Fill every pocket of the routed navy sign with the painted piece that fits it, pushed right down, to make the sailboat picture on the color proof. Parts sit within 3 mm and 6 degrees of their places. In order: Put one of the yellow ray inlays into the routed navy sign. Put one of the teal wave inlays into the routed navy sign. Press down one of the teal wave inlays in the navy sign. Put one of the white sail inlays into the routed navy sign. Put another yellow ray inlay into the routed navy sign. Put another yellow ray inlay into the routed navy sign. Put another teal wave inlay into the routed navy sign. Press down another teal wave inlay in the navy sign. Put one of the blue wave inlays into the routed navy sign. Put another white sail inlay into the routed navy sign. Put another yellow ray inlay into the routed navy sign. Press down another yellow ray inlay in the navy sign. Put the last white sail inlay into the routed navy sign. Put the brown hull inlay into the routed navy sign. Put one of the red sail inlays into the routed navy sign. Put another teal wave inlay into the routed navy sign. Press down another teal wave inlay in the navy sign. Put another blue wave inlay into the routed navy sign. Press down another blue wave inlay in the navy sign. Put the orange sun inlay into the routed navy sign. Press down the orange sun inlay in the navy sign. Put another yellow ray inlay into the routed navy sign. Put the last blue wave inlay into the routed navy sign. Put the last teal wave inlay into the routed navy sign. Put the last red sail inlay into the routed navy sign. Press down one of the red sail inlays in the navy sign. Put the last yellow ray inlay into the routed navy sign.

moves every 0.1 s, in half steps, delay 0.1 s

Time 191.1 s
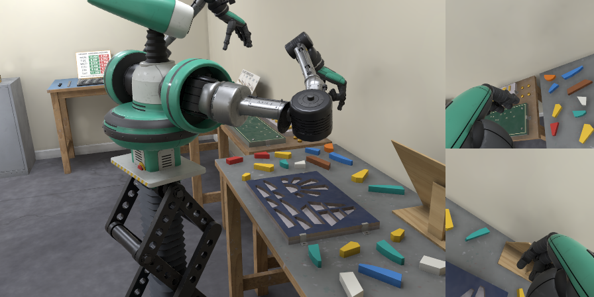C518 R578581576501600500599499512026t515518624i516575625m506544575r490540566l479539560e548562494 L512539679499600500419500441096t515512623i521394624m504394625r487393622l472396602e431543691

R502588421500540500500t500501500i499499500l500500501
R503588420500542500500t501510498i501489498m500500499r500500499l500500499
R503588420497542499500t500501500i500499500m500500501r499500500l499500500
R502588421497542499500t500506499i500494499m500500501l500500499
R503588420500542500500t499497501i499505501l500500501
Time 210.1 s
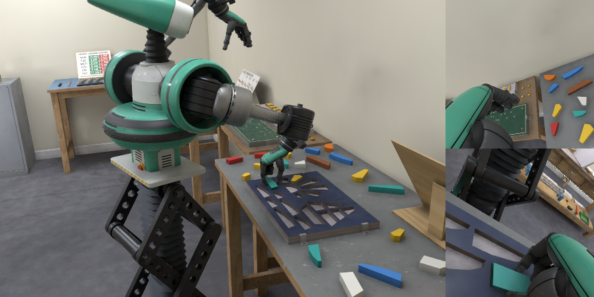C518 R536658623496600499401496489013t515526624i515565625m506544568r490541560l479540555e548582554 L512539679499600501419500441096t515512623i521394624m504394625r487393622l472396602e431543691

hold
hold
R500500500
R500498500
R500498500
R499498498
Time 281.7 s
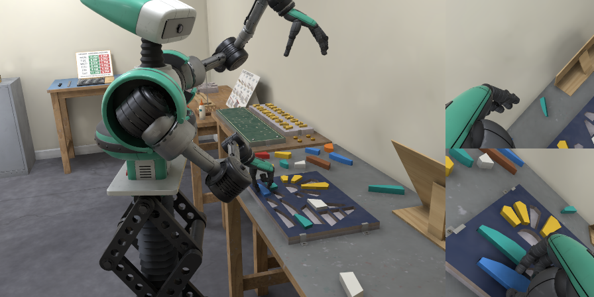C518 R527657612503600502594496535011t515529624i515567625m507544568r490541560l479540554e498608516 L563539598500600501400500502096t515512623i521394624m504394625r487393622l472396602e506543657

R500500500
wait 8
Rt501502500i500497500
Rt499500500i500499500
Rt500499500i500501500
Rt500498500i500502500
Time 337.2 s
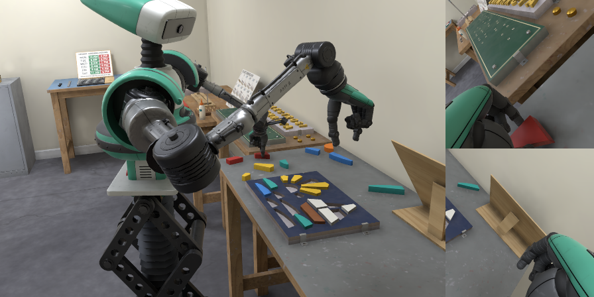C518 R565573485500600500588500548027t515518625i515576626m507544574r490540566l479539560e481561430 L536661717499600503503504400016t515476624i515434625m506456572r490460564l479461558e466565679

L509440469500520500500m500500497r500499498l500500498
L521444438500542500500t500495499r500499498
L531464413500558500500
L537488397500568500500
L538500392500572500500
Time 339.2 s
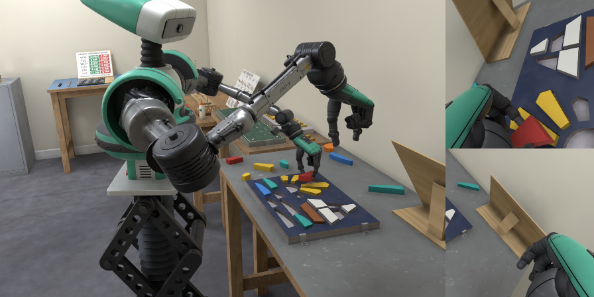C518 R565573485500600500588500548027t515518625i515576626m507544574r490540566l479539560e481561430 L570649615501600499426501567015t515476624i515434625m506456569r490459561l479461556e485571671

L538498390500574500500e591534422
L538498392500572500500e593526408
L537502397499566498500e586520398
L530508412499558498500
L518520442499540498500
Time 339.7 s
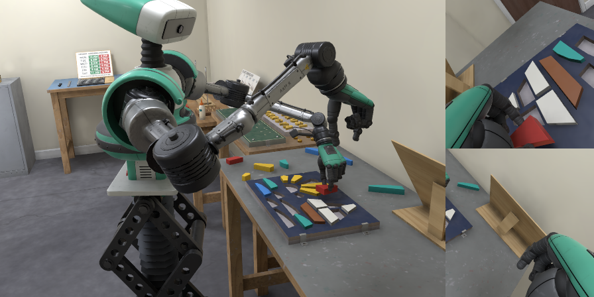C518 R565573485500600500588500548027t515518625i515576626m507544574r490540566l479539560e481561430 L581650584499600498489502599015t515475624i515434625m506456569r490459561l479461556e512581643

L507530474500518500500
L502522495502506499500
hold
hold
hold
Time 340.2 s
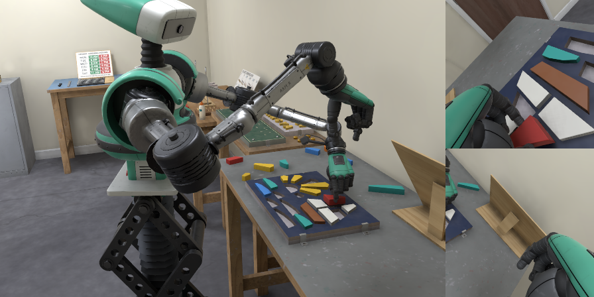C518 R565573485500600500588500548027t515518625i515576626m507544574r490540566l479539560e481561430 L583654578499600498503502600015t515475624i515434625m506456569r490459561l479461556e515583635

hold
L503502496502496499500
L504504494501494497500
hold
L500502500
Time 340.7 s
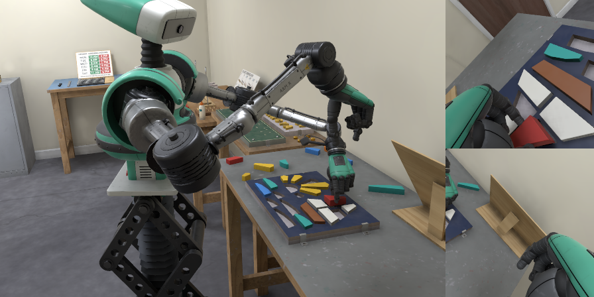C518 R565573485500600500588500548027t515518625i515576626m507544574r490540566l479539560e481561430 L584655577500600499501501600015t515475624i515434625m506456569r490459561l479461556e515583636

L500504500
L500506500
L500508500
L500510500
L500512500
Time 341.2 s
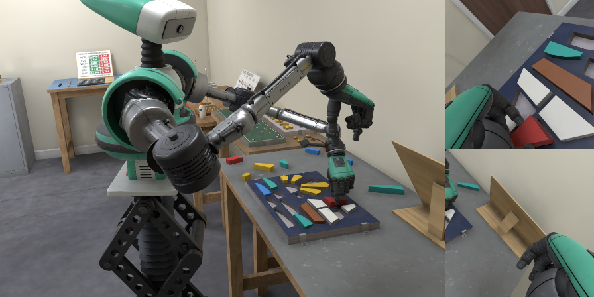C518 R565573485500600500588500548027t515518625i515576626m507544574r490540566l479539560e481561430 L584656577501600499500501600015t515475624i515434625m506456569r490459561l479461556e515584635

L500512500
L498512501
L498510501
L500506500503500501500
hold
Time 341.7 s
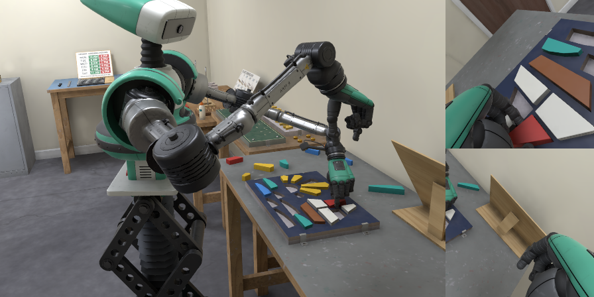C518 R565573485500600500588500548027t515518625i515576626m507544574r490540566l479539560e481561430 L584659577501600499500501600014t515475624i515434625m506456569r490459561l479461556e515585634

hold
L500500500t502497499m500500499l500499499
L500498500
L498496501
L496498500t501495500
hold
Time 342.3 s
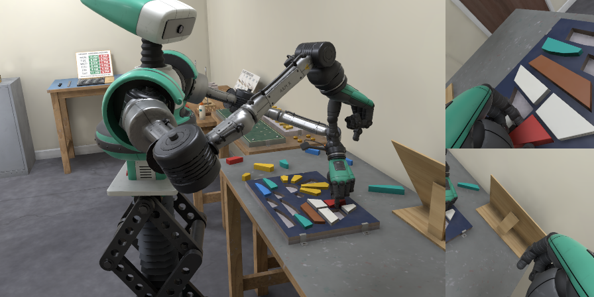C518 R565573485500600500588500548027t515518625i515576626m507544574r490540566l479539560e481561430 L584658577500600500500500600015t516475624i515435625m506456568r490459561l478460555e515585634

hold
L500502500
L500504500
L497504499
hold
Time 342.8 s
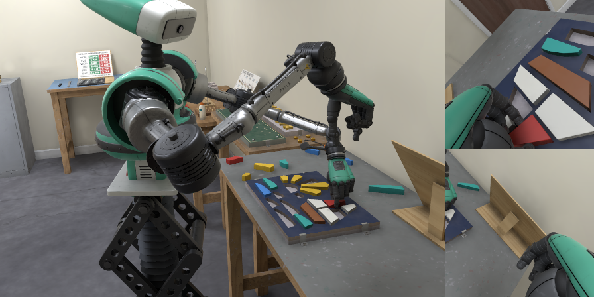C518 R565573485500600500588500548027t515518625i515576626m507544574r490540566l479539560e481561430 L583659577500600500500500600015t515475624i515435625m506456568r490459561l478460555e515585634

hold
L500500500
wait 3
Lt501497499i500503499
Lt501499500i500501500
Lt500501500i500499500
Lt500501500i500499500
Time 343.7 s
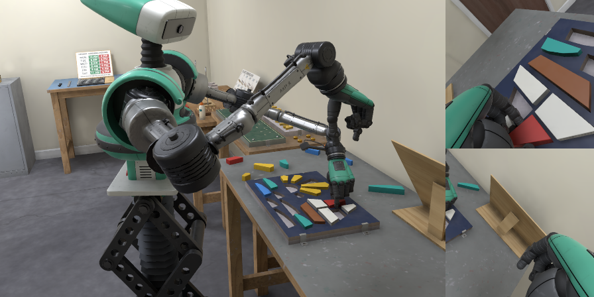C518 R565573485500600500588500548027t515518625i515576626m507544574r490540566l479539560e481561430 L583659577500600500500500600016t515476624i515434626m506456568r490459561l478460555e515585634

Lt500502500i500498500
Lt500503500i500498500
Lt500505500i500495500
Lt501506500i500495500m500500502r500500502l500500502
Li500496500m500499503l501501503
Lm500500505l501502503
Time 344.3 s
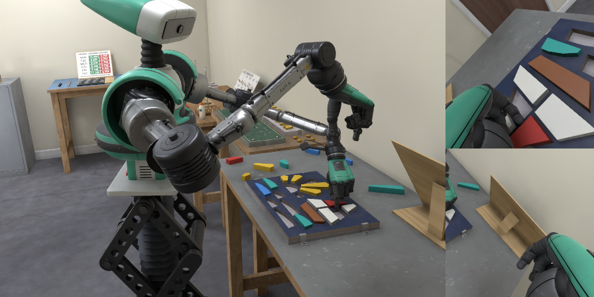C518 R565573485500600500588500548027t515518625i515576626m507544574r490540566l479539560e481561430 L583659577500600500500500600024t515481624i515428625m506457569r490459562l478460556e515585634

L500498500t500502500m500500504r500500502l501501503
L500482500r500500502l500500502
L500464500t500499500r500500502
L500468500t500497500m500500501r500500502
hold
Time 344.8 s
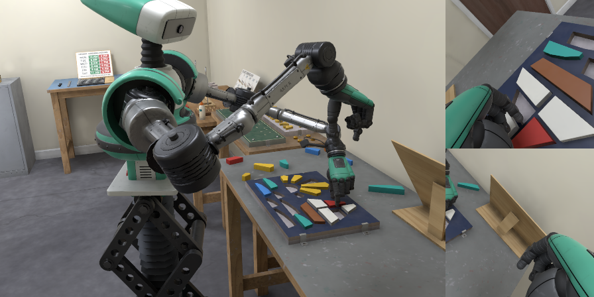C518 R565573485500600500588500548027t515518625i515576626m507544574r490540566l479539560e481561430 L583654577500600500500500600026t515482624i515427626m506456573r490459565l479461559e515583636

L500496500
Li499502500
Lt499494500i499507500
Lt499489500i500512500
Lt500489500i501513500
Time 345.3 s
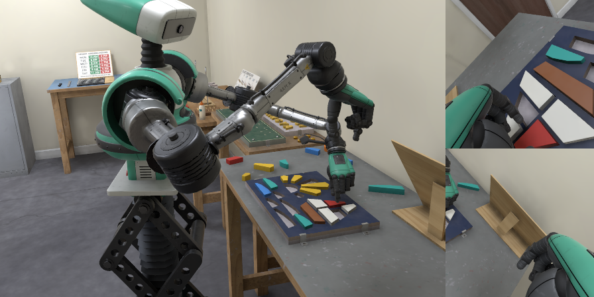C518 R565573485500600500588500548027t515518625i515576626m507544574r490540566l479539560e481561430 L583653577500600500500500600016t515475624i515433626m506457574r490459566l479461560e515583636

Lt500489500i501507500
Lt500497500i500504500
Lt500497500
Lt500499499i500504499
L500500500t500499500i500501500
L500508500t500498500
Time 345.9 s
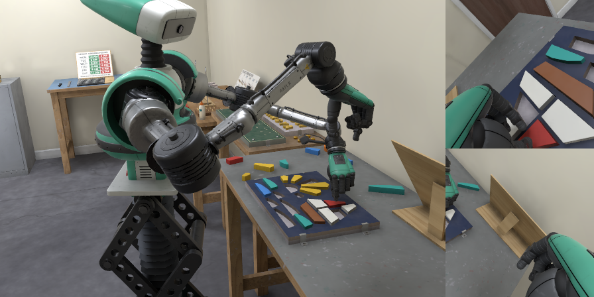C518 R565573485500600500588500548027t515518625i515576626m507544574r490540566l479539560e481561430 L583653577500600500500500600002t515466624i516442626m506456574r490459566l479461560e515583636

L500516500i500499500
L500516500t500499500
L500512500
hold
hold
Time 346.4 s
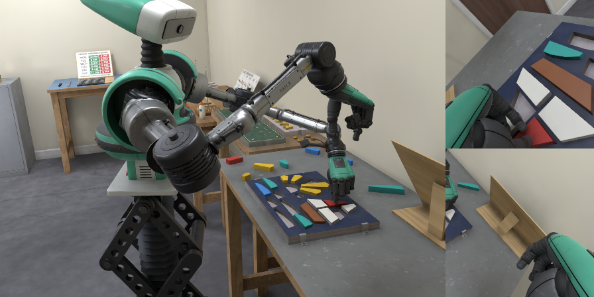C518 R565573485500600500588500548027t515518625i515576626m507544574r490540566l479539560e481561430 L584656577500600500500500600000t515465624i516442625m506456574r490459566l479461560e515584635

L498486501
L498466501i500499500
L500450500
L500448500
L500466500
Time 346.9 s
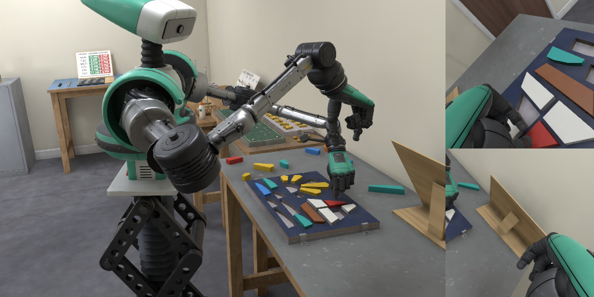C518 R565573485500600500588500548027t515518625i515576626m507544574r490540566l479539560e481561430 L583650577501600500500500600001t515465624i516442625m506456574r490459566l479461560e515582637

hold
hold
hold
B500502497
B498507487
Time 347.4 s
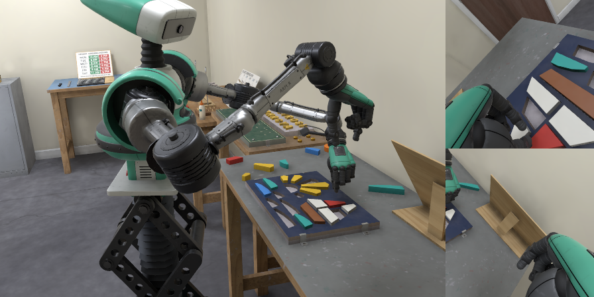C518 R565573485500600500588500548027t515518625i515576626m507544574r490540566l479539560e481561430 L584646577500600500500500600001t515465624i516442625m506456574r490459566l479461560e515580639

B496513473
B495520459
L495498504 B494526447
B493531438
B492534431
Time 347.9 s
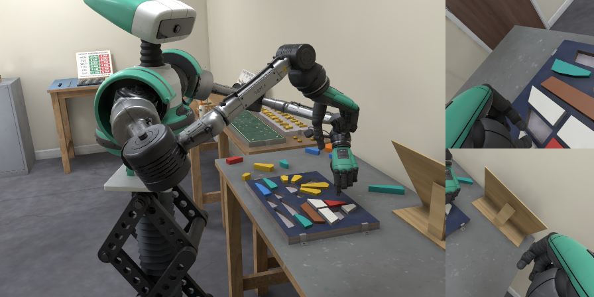C518 R552573479500600500594500535027t515518625i515576626m507544574r490540566l479539560e458561438 L583646567500600500515500599001t515465624i516442625m506456574r490459566l479461560e526580638

B492536427
B492536427
B493535430
B493532436
B493527445
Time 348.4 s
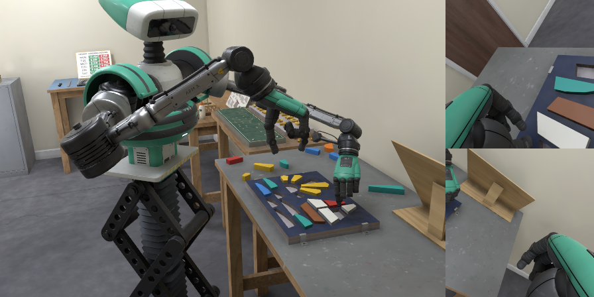C518 R527573473500600500600500509027t515518625i515576626m507544574r490540566l479539560e425561459 L580646551500600500540500592001t515465624i516442625m506456574r490459566l479461560e543580634

B494521457
B496515470
B498508484
hold
hold
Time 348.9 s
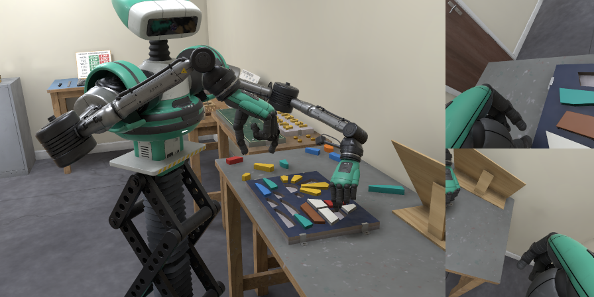C518 R515573473500600500600500497027t515518625i515576626m507544574r490540566l479539560e415561468 L577646544500600499551500586001t515465624i516442625m506456574r490459566l479461560e549580631

hold
hold
hold
L504500527501482502500t500504500i499496500
L509500551502464504500t500510500i499490500
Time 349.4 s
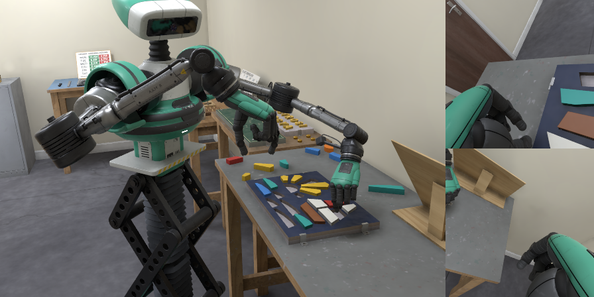C518 R515573473500600500600500497027t515518625i515576626m507544574r490540566l479539560e415561468 L577646544500600500550500587001t515465624i516442625m506456574r490459566l479461560e549580634

L515502575500448504500t500515500i499485500
L518502591499436507500
L520502599499430507500
L522502599499430507500e471468605
L523502593499428507500e472464587
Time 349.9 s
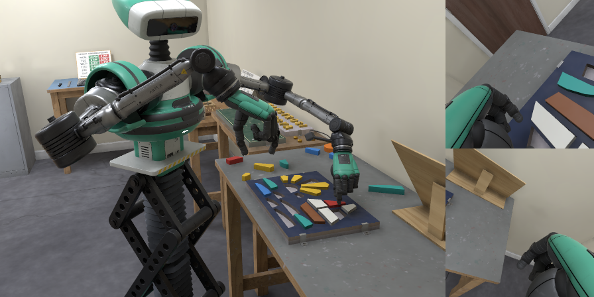C518 R515573473500600500600500497027t515518625i515576626m507544574r490540566l479539560e415561468 L582647566496600499496501600023t515480624i515426625m506456574r490459566l479461560e545576663

L526504590497428508500
L528504589496428506500
L530504588496428506500
L532502583495428507500
L534502579494428505500
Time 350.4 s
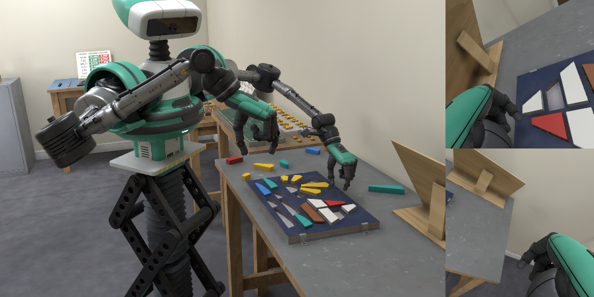C518 R515573473500600500600500497027t515518625i515576626m507544574r490540566l479539560e415561468 L590647590493599491434502575024t515480624i515426625m506456574r490459566l479461560e536569681

L538502573495428504500
L540502567495426503500
L547502559494426501500
L552504552494426501500
L558504541494426501500
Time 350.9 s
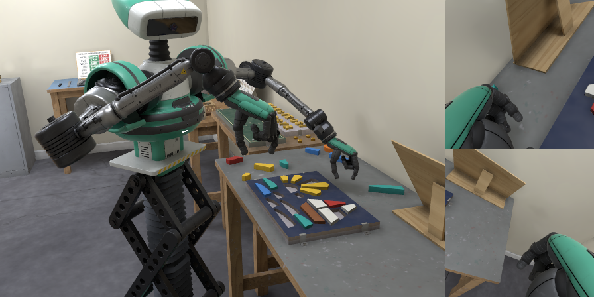C518 R515573473500600500600500497027t515518625i515576626m507544574r490540566l479539560e415561468 L602648608499598482402503517024t515480624i515426625m506456574r490459566l479461560e533568685

L563504529496428500500
L573504513495428498500e538530446
L583502502496426497500
L589502494496426497500
L585504492496426497500
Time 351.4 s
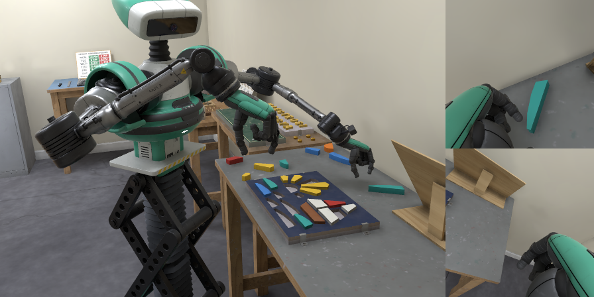C518 R515573473500600500600500497027t515518625i515576626m507544574r490540566l479539560e415561468 L619649613512597480410503457024t515480624i515426625m506456574r490459566l479461560e539574675

L580510490497432495500
L569516491498440496500
L541528493499460498500
L517532494501482497500
L504522498502494499500
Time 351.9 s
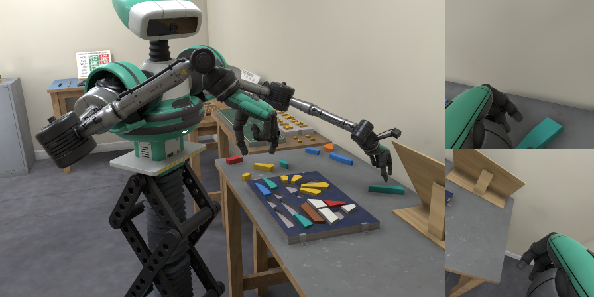C518 R515573473500600500600500497027t515518625i515576626m507544574r490540566l479539560e415561468 L640653612525596488447503415024t515480624i515426625m506456574r490459566l479461560e548584643

L499508498
hold
hold
hold
hold
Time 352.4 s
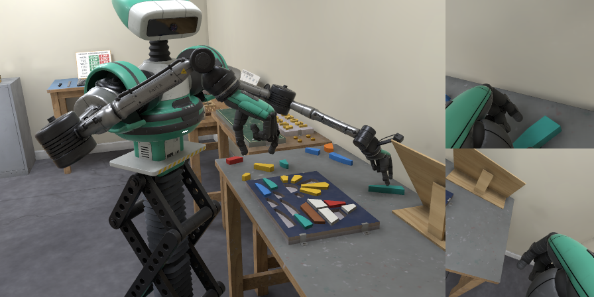C518 R515573473500600500600500497027t515518625i515576626m507544574r490540566l479539560e415561468 L640655612525596489448504415024t515480624i515426625m506456574r490459566l479461560e548584642

hold
L499500498
hold
hold
hold
L503512501
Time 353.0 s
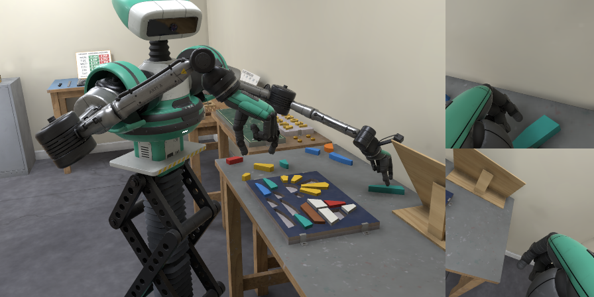C518 R515573473500600500600500497027t515518625i515576626m507544574r490540566l479539560e415561468 L640656611525596489448504415024t515480624i515426625m506456574r490459566l479461560e548585641

L504524503t500497500i500502500
L501530502t500496500i500503500m500500499r500500499
L500524500499500498500t500495499i500505499m500500497r500500497l500500498
L500514500t500497500i500504500m499500500r500501500l501500500
Lt500497500i500504500m500500501l500500501
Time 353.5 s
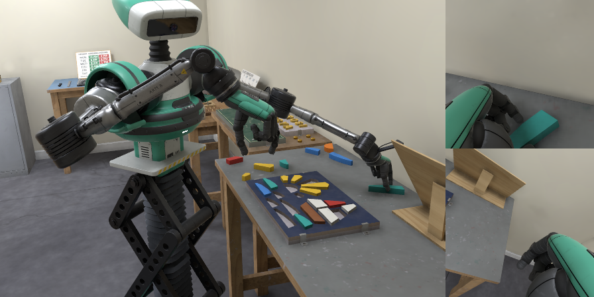C518 R515573473500600500600500497027t515518625i515576626m507544574r490540566l479539560e415561468 L640662611526596489448504415017t515476624i515430625m506456572r490460564l479461558e547587638

Lr500500502
Lt500497500i500504500
Lt500497500i500504500
Lt500499500i500499500
Lt500497499i500503499r500500499l501500499
L500496500t500496499i501505499m500500497r500500497l501500497
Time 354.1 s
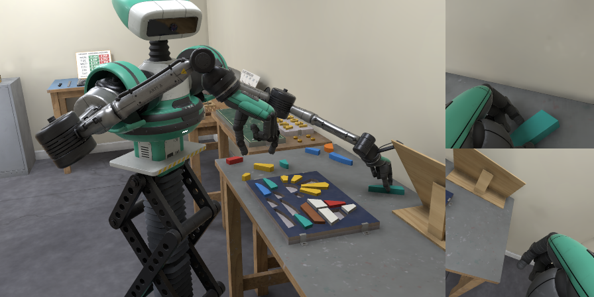C518 R515573473500600500600500497027t515518625i515576626m507544574r490540566l479539560e415561468 L640662611526596489448504415014t515473624i515432625m507456574r490460566l479461560e547587638

L500474500t500496499i501506499
L496450500m500500497r500500497l500500497e507476532
L466440503t500495499m500500497r500500497l500500498
L431444505m500500497r500500497l500500498
L399466507t501495499m500500497l500499498
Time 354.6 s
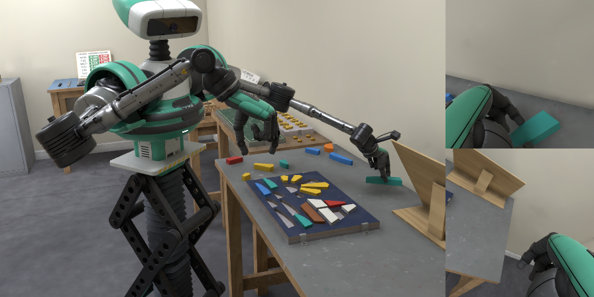C518 R515573473500600500600500497027t515518625i515576626m507544574r490540566l479539560e415561468 L633650612526596489448504415013t515473624i516434625m507456569r490460561l479461556e547582652

L380488505
L372500503501502502500m500500498r500499499l500499499e473488576
L371502496501506502500e476484561
L375502486501514502500
L378502473501524502500
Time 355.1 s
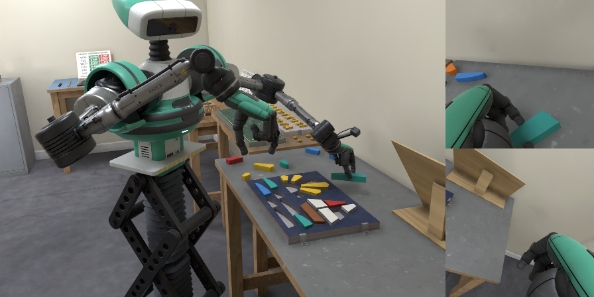C518 R515573473500600500600500497027t515518625i515576626m507544574r490540566l479539560e415561468 L600648612526596488444505417013t515473624i516434625m507456566r490459560l478459554e540579671

L381502458501534502500
L384502445499542503500
L391502433499550503500
L400502427501556502500e499506498
L405502420500560500500e504510489
